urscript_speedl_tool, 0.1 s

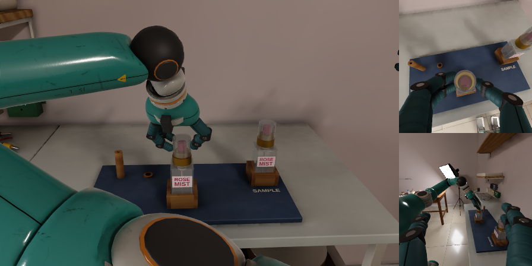R 347 108 457, -100 7 0, 0 -2 100, 126, tips 0 -75 146, 12 74 147, -12 74 147. L -30 279 557, 11 83 55, 98 1 -20, 30, tips 0 24 145, 12 -23 146, -12 -23 146. Base. Camera 430, 1 42 91, 100 -2 0

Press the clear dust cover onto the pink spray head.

speedl(in_tool([0.000, 0.000, 0.000, 0.00, 0.00, 0.00]), a=5) # right
rq_move(0) # right
set_thumb([0.000, 0.000, 0.000]) # right
set_index([0.000, 0.000, 0.000]) # right
set_middle([0.000, 0.000, 0.000]) # right
speedl(in_tool([-0.023, 0.000, 0.029, 0.00, 0.00, 0.00]), a=5) # left
rq_move(228) # left
set_thumb([0.000, -0.097, -0.076]) # left
set_index([0.000, 0.086, -0.046]) # left
set_middle([0.000, 0.081, -0.051]) # left
set_base([0.000, 0.000, 0.00])
